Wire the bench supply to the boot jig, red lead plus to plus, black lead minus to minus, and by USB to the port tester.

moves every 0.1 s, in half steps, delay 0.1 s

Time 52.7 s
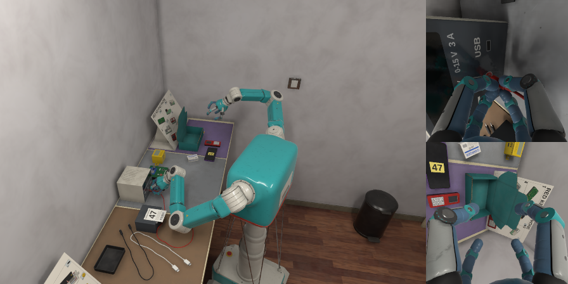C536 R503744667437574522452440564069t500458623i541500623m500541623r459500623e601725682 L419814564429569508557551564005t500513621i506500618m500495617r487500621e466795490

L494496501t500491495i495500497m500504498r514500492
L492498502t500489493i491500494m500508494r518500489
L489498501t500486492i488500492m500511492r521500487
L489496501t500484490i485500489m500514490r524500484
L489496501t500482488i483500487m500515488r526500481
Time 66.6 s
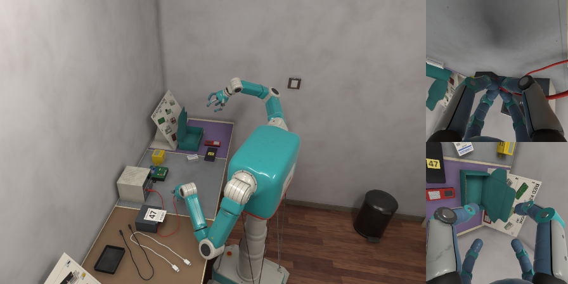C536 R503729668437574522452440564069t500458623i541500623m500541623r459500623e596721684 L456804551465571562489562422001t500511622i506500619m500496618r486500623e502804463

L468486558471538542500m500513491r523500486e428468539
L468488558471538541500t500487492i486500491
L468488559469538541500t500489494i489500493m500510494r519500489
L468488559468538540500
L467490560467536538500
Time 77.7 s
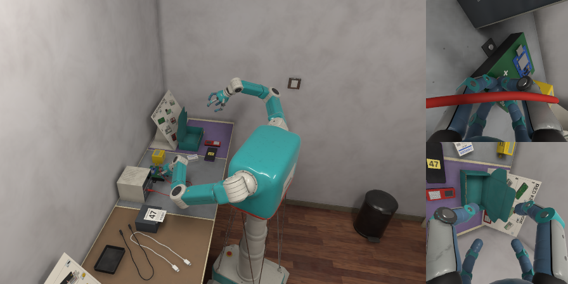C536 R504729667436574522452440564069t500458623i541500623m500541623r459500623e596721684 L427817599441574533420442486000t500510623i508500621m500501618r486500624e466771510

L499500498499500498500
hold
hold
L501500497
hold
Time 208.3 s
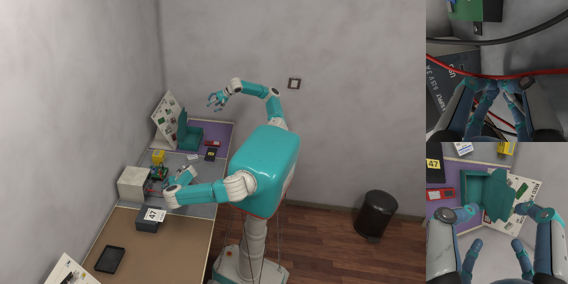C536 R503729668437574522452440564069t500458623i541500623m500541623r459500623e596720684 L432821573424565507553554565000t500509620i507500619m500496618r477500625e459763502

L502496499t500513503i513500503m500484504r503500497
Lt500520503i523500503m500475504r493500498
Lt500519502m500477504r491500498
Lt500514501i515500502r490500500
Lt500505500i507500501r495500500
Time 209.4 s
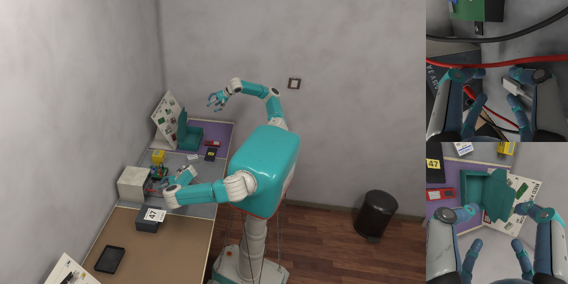C536 R503729668437574522452440564069t500458623i541500623m500541623r459500623e596720684 L432820573424565507553554565048t500531623i530500623m500470623r469500623e459763502

L508492498
L508490498t500499500
L510492497
L511492499
L510494497t500499500
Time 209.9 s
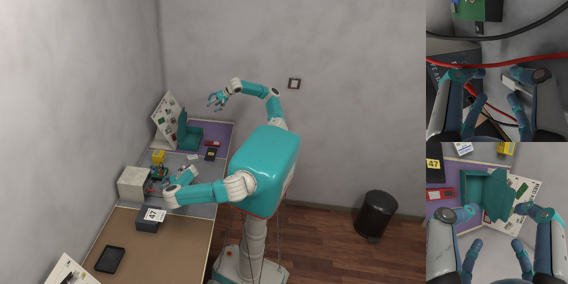C536 R503729668437574522452440564069t500458623i541500623m500541623r459500623e596720684 L434819573424565507553554565049t500531623i530500623m500470623r469500624e459763501

L506494499
L504496498
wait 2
Lt500499500i499500500r501500500
L500498500501498497500
L498498501502492495500
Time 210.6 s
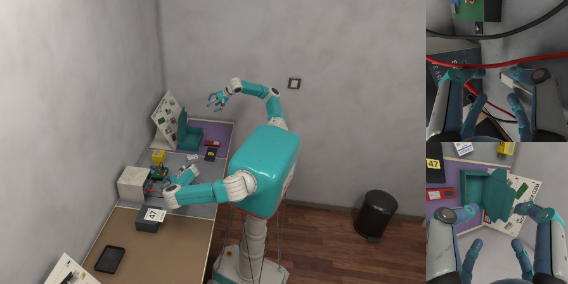C536 R503729668437574522452440564069t500458623i541500623m500541623r459500623e596720684 L435818573424565507553554565048t500531623i530500623m500470623r469500624e459763501

L498500501500492496500
L499504498
L502506499i501500500
L502506499
L502506499
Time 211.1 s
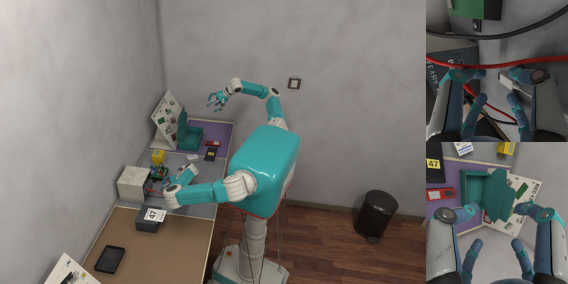C536 R503729668437574522452440564069t500458623i541500623m500541623r459500623e596720684 L435820573426567504551553568047t500530623i529500623m500470623r470500623e459764502

L500506500
L502496499
hold
Lt500501500
L500498500
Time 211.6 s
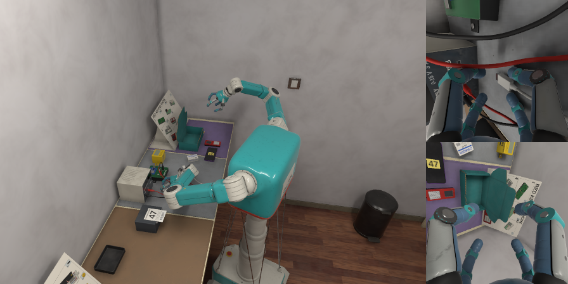C536 R503729668437574522452440564069t500458623i541500623m500541623r459500623e596720684 L435820573426567504552553568047t500529623i530500623m500470623r470500623e460764502

hold
hold
L502500499t500498500i497500500m500503500r503500500
L502502499t500489500i489500500m500511500r512500500
L502504499t500488500i488500500m500512500r513500500
L499506498t500488500i488500500m500512500r513500500
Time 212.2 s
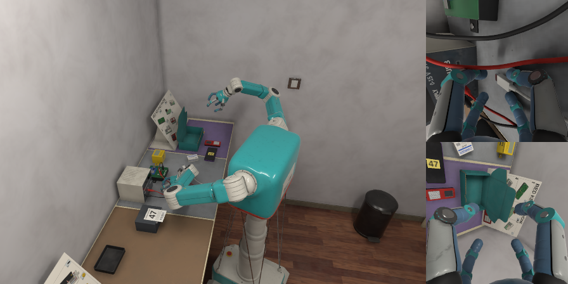C536 R503729668437574522452440564069t500458623i541500623m500541623r459500623e596720684 L435821573426567504552553568036t500524623i525500623m500475623r476500624e460765502

L500504500t500495500i494500500m500506500r507500500
L502504499t500501500i494500500m500506500r500500499
L502506499t500494497i494500497m500506497r509500496
L502508499t500485493i482500490m500518490r521500489
L502508499t500478488i474500482m500526482r531500481
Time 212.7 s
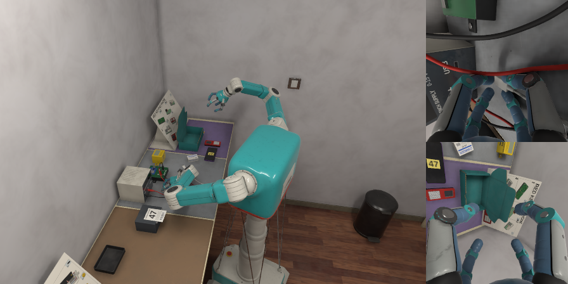C536 R503729667437574522452440564069t500458623i541500623m500541623r459500623e596720684 L435822573425567504551553568019t500518623i513500622m500486622r482500623e460765503

Lt500476486i476500482m500524482r533500477
Li482500487m500518487r533500478
Li484500488r532500478
hold
L502496499
L499486498
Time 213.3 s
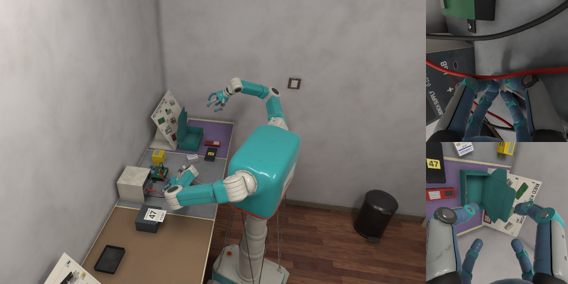C536 R503729667437574522452440564069t500458623i541500623m500541623r459500623e596720684 L435822573426567504551553568009t500516623i504500617m500494618r483500623e460765503

L491474500500502500500
L483466501500506500500t500483491i491500494m500511493r525500485
L473466504500508500500t500489495i498500500m500503499r517500492
L465472506501510502500e487474491
L467480505501508502500e488478494
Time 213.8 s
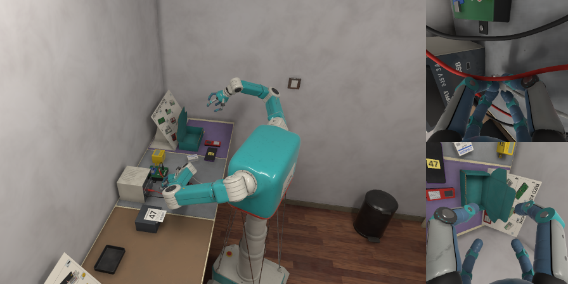C536 R503729668437574522452440564069t500458623i541500623m500541623r459500623e596720684 L430816574426567507554553565011t500517623i506500618m500493619r483500624e457760500

L471486505500506500500
L479492503
L486496502t500489495i497500498m500504498r517500492
L494498501m500503498
Lr516500492
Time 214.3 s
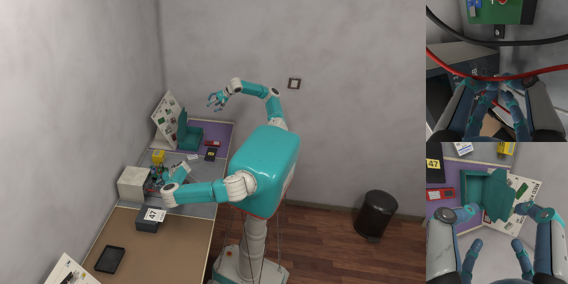C536 R503729668437574522452440564069t500458623i541500623m500541623r459500623e596721684 L424814575426567510557553563011t500517624i506500619m500493619r483500624e456759500

Li498500499r516500493
hold
L502496499501500502500
L500494500500500504500
L496494502499500507500
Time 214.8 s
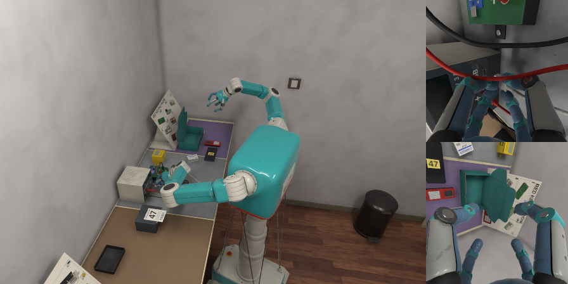C536 R503729668437574522452440564069t500458623i541500623m500541623r459500623e596721684 L424814575426566510557553563012t500517624i507500619m500493619r482500624e456759500

L495492503500502509500
L496494502501502506500m500503499
L496494502500500504500r516500493
L496496500
L494496501
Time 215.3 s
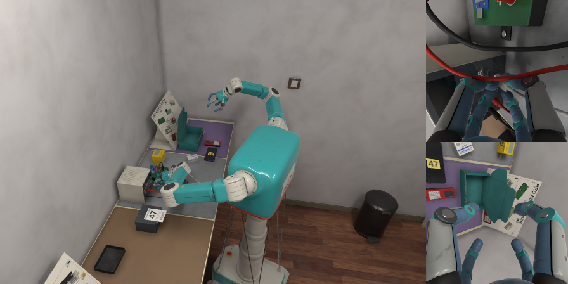C536 R503729668437574522452440564069t500458623i541500623m500541623r459500623e596721684 L422813576422562511554556563012t500517624i507500619m500492619r482500624e457759501

L494496501
L494496501
L494498501
L494498501t500490496i498500499m500502499r515500493
L496496500
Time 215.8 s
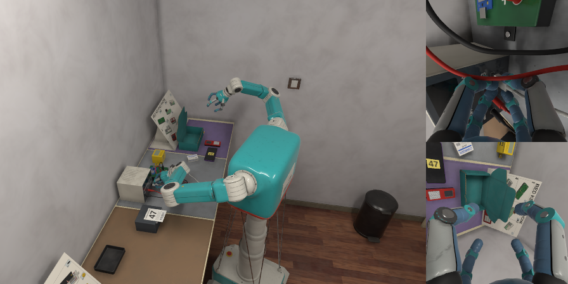C536 R503729668437574522452440564069t500458623i541500623m500541623r459500623e596721684 L420813576422562511554557562012t500517624i507500619m500492619r482500624e457758501

L494496501501500502500
L491496500t500488495i496500498m500505498r518500492
L491498500t500487494i494500497m500506497r519500491
L500498500500500500500t500485492i492500495m500509494r522500488
L502498499t500485492i492500495m500509494r523500488
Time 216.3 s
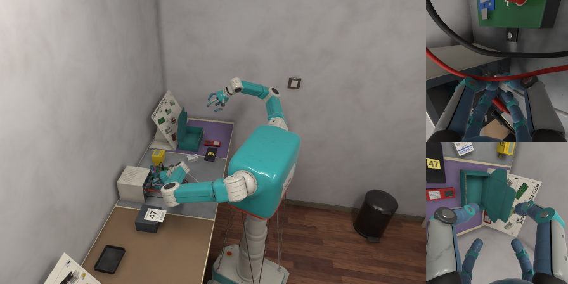C536 R504729668437574522452440564069t500458623i541500623m500541623r459500623e596721684 L419813577422562511554557562011t500517624i506500619m500493620r482500624e457758501

Li492500495
hold
hold
hold
L499498498t500483491i489500493m500512493r526500485
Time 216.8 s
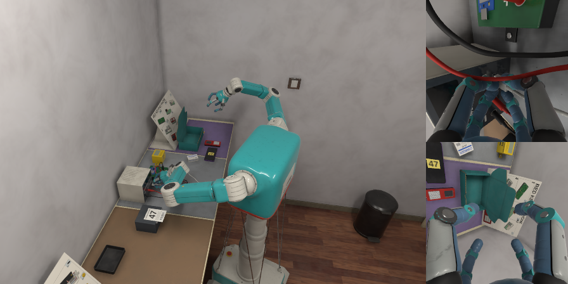C536 R503729668437574522452440564069t500458623i541500623m500541623r459500623e596721684 L420813577422562511554557562010t500517623i506500619m500493619r482500624e457759501

L496498497t500476485i481500485m500520484r535500475
L495496498498500501500t500475484i479500483m500522483r537500473
L493496499t500475484
hold
L491498500
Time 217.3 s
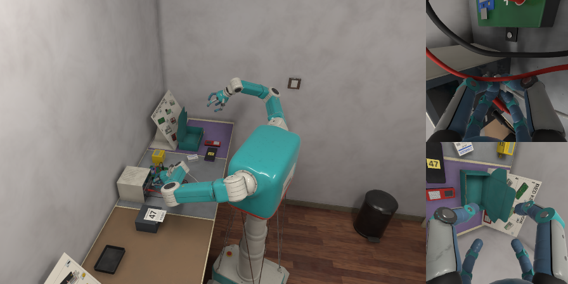C536 R504729668437574522452440564069t500458623i541500623m500541623r459500623e596721684 L419813577422562511554557562008t500516623i504500618m500494618r483500624e457758501

L489498501498500501500
hold
L487496500
L485498501
L485498501
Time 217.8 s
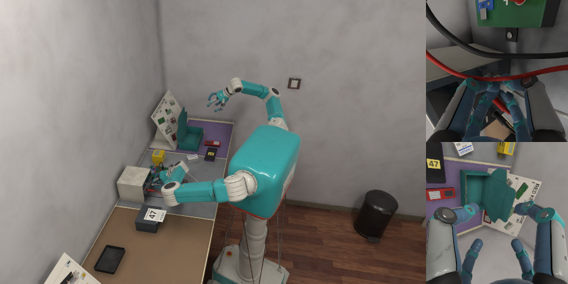C536 R504729667437574522452440564069t500458623i541500623m500541623r459500623e596721684 L419813577423562510554557561008t500515623i504500618m500494618r483500624e457758502

L485496501
L482496500
hold
L480498501500498504500
L479498501
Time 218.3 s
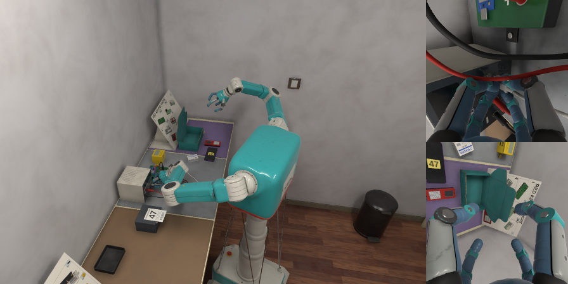C536 R504729667436574522452440564069t500458623i541500623m500541623r459500623e596721684 L419813577423563510555557561008t500515623i504500618m500494618r483500624e457758502

L498498501500500500500
L504498498
hold
L504496498501500502500
hold
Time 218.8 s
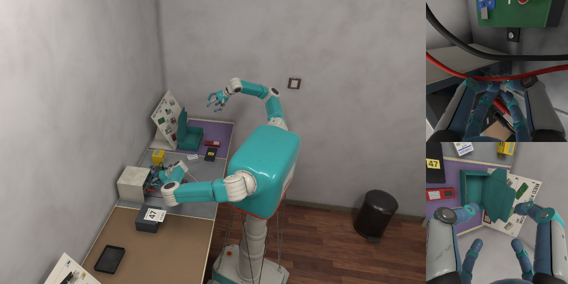C536 R503729668437574522452440564069t500458623i541500623m500541623r459500623e596721684 L418813577423563510554558561008t500515623i504500618m500494618r483500624e457759502

L502498499
Lt500478487i483500487m500519486r534500477
L504496498499500503500t500484492i491500494m500511493r526500485
L505496497t500490496i499500500m500502499r517500492
Lt500492497i502500501m500500501r514500494
L507498497
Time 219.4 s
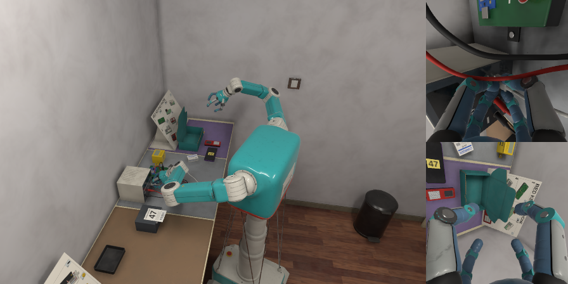C536 R503729668437574522452440564069t500458623i541500623m500541623r459500623e596721684 L418813577422561510553559561010t500516623i505500618m500493619r482500624e457759502

Lt500490496i499500500m500503499r515500493
Lt500489495i497500498m500504497r517500492
L506496499t500488495i496500498m500505497r518500492
Lt500487494i495500497m500506497r519500491
Lm500506497
Lt500492496i501500500m500501499r513500493
R503498496 L508496498t500503498i512500503m500489502r501500497
R497510488 Lt500510499i521500504m500480503r491500498
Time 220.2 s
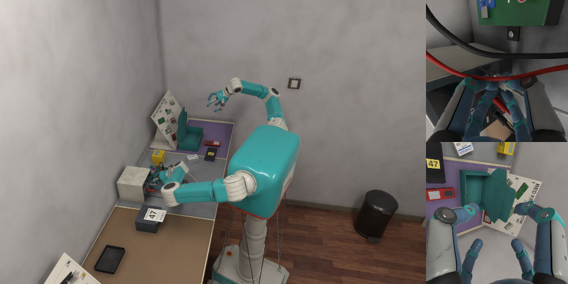C536 R503729668437574522452440564069t500458623i541500623m500541623r459500623e596721684 L418813576421561510553559561012t500517624i507500619m500492620r482500625e457759502

R489526477500502500500 L511498499t500511499i520500503m500481503r489500498
R478542464498508501500 L511496499t500510499i514500502r488500499
R469556453497516504500 L508494498t500504500r494500500
R463568445495522504500 L510492497
R460574439495526504500 L514488498
